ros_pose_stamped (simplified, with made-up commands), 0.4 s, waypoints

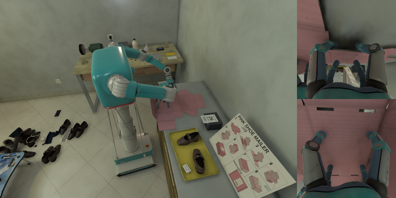R 375 -24 851, 0 1 -100, -59 81 1, 120, tips 0 -67 123, 66 0 123, 0 66 123, -67 0 123. L 525 124 849, 4 -57 -82, 67 62 -40, 60, tips 0 37 123, 37 0 123, 0 -37 123, -37 0 123. Base. Camera 53 -998 1842, 14 73 -67, 97 -25 -6
right_pose: {position: {x: 0.3749, y: -0.0235, z: 0.8506}, orientation: {x: -0.312, y: 0.950, z: 0.004, w: 0.001}}
right_gripper: {position: 0.1198}
right_thumb: {thumb_x: 0.0000, thumb_y: -0.0669, thumb_z: 0.1229}
right_index: {index_x: 0.0663, index_y: 0.0000, index_z: 0.1230}
right_middle: {middle_x: 0.0000, middle_y: 0.0663, middle_z: 0.1232}
right_ring: {ring_x: -0.0667, ring_y: 0.0000, ring_z: 0.1230}
left_pose: {position: {x: 0.5249, y: 0.1239, z: 0.8492}, orientation: {x: 0.338, y: 0.891, z: -0.275, w: 0.126}}
left_gripper: {position: 0.0600}
left_thumb: {thumb_x: 0.0000, thumb_y: 0.0368, thumb_z: 0.1231}
left_index: {index_x: 0.0368, index_y: 0.0000, index_z: 0.1231}
left_middle: {middle_x: 0.0000, middle_y: -0.0365, middle_z: 0.1230}
left_ring: {ring_x: -0.0365, ring_y: 0.0000, ring_z: 0.1231}
base: {forward: 0.0000, left: 0.0000, turn_left: 0.000}

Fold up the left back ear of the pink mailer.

right_pose: {position: {x: 0.3756, y: -0.0237, z: 0.8361}, orientation: {x: -0.312, y: 0.950, z: 0.004, w: 0.001}}
right_gripper: {position: 0.1200}
right_thumb: {thumb_x: 0.0000, thumb_y: -0.0668, thumb_z: 0.1229}
right_index: {index_x: 0.0669, index_y: 0.0000, index_z: 0.1230}
right_middle: {middle_x: 0.0000, middle_y: 0.0667, middle_z: 0.1231}
right_ring: {ring_x: -0.0670, ring_y: 0.0000, ring_z: 0.1229}
left_pose: {position: {x: 0.5248, y: 0.1239, z: 0.8493}, orientation: {x: 0.338, y: 0.892, z: -0.275, w: 0.126}}
left_gripper: {position: 0.0589}
left_thumb: {thumb_x: 0.0000, thumb_y: 0.0358, thumb_z: 0.1231}
left_index: {index_x: 0.0347, index_y: 0.0000, index_z: 0.1231}
left_middle: {middle_x: 0.0000, middle_y: -0.0355, middle_z: 0.1230}
left_ring: {ring_x: -0.0345, ring_y: 0.0000, ring_z: 0.1231}
base: {forward: 0.0001, left: 0.0000, turn_left: 0.000}
